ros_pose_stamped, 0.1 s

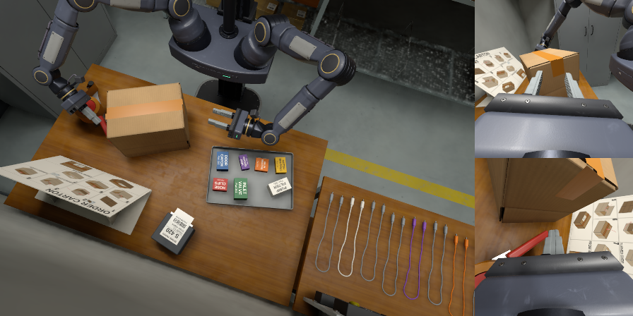R 569 -352 933, 29 73 -61, 74 23 63, 0. L 441 93 1019, 1 -100 1, -97 -1 -25, 45. Base. Camera 888 269 1937, -33 -4 -94, -30 95 6
right_pose: {position: {x: 0.5695, y: -0.3518, z: 0.9330}, orientation: {x: -0.442, y: -0.782, z: -0.435, w: 0.061}}
right_gripper: {position: 0.0000}
left_pose: {position: {x: 0.4405, y: 0.0927, z: 1.0193}, orientation: {x: 0.434, y: -0.554, z: 0.562, w: 0.434}}
left_gripper: {position: 0.0452}
base: {forward: 0.0000, left: 0.0000, turn_left: 0.000}

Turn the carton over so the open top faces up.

right_pose: {position: {x: 0.5727, y: -0.3478, z: 0.9368}, orientation: {x: -0.364, y: -0.815, z: -0.450, w: 0.039}}
left_pose: {position: {x: 0.4331, y: 0.0764, z: 1.0082}, orientation: {x: 0.511, y: -0.462, z: 0.534, w: 0.490}}
